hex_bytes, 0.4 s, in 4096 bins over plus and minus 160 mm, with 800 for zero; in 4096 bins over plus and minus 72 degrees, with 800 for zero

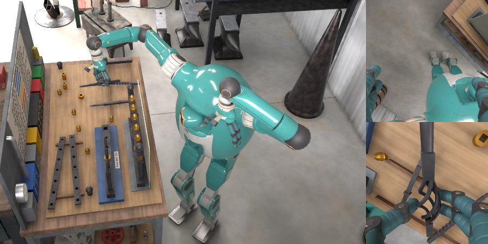R -327 1456 1601, 15 98 -12, -67 19 72, 25, tips 0 -20 143, 12 22 146, -12 23 146. L 211 1170 1031, 0 100 0, -78 0 63, 126, tips 0 75 145, 12 -74 147, -12 -74 147. Base. Camera 2446, 4 73 68, 100 -6 0

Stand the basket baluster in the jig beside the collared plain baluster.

C015A674A8648C0654EBA800800800800800800800800800800800800800800800000800800800800800800800800800800800800
